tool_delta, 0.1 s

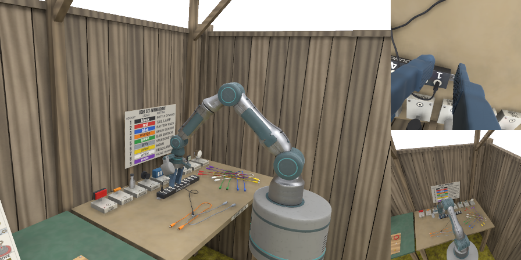R -91 670 1502, -11 99 4, -59 -3 -81, 34. Base. Camera 1619, 1 23 97, 100 -5 0

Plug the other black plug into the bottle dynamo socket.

R517500503493514509500
